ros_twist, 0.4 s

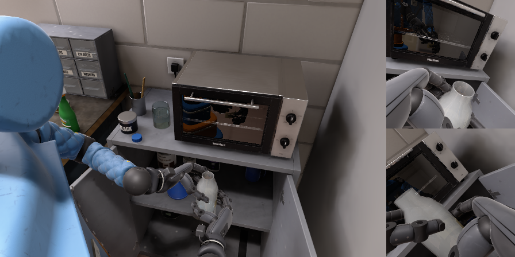R 459 91 911, 5 98 -19, 100 -6 -1, 65, tips 17 6 123, 27 87 125, 6 89 125, -16 89 121. L 461 96 963, 58 -55 -60, -68 -73 1, 55, tips 17 -7 124, 26 -77 125, 6 -79 125, -15 -75 121. Camera 154 -334 1574, 41 69 -60, 86 -52 0

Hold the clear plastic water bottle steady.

right_twist: {linear: {x: 0.000, y: 0.000, z: 0.000}, angular: {x: 0.00, y: 0.00, z: 0.00}}
right_gripper: {position: 0.056}
right_thumb: {thumb_x: 0.000, thumb_y: 0.000, thumb_z: 0.000}
right_index: {index_x: 0.001, index_y: -0.004, index_z: 0.000}
right_middle: {middle_x: 0.000, middle_y: -0.015, middle_z: 0.000}
right_ring: {ring_x: 0.001, ring_y: -0.015, ring_z: 0.000}
left_twist: {linear: {x: 0.000, y: 0.000, z: 0.000}, angular: {x: 0.00, y: 0.00, z: 0.00}}
left_gripper: {position: 0.040}
left_thumb: {thumb_x: 0.000, thumb_y: 0.000, thumb_z: 0.000}
left_index: {index_x: 0.000, index_y: 0.000, index_z: 0.000}
left_middle: {middle_x: 0.000, middle_y: 0.000, middle_z: 0.000}
left_ring: {ring_x: 0.000, ring_y: 0.000, ring_z: 0.000}
